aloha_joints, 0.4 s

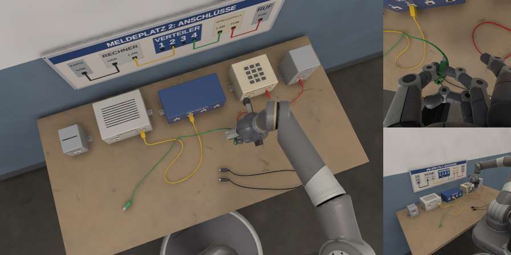R joints 103 48 77 101 -58 80 69, 441 -359 969, 15 20 -97, -32 -91 -24, 6, tips 0 -27 181, 30 78 177, 0 2 170, -30 -25 119. Torso joints 692. Base. Camera 346 -74 2025, 20 -14 -97, -56 -83 1
[1.793, 0.845, 1.335, 1.757, -1.004, 1.392, 1.202, 0.04, 0.000, -0.027, 0.181, 0.030, 0.078, 0.177, 0.000, 0.002, 0.170, -0.030, -0.025, 0.119, 0.692, 0.000, 0.000, 0.000]

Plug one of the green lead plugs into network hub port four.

[1.739, 0.976, 1.278, 1.572, -0.918, 1.621, 1.094, 0.00, 0.000, -0.016, 0.179, 0.030, 0.078, 0.177, 0.000, -0.010, 0.163, -0.030, -0.025, 0.120, 0.693, 0.000, 0.000, 0.000]
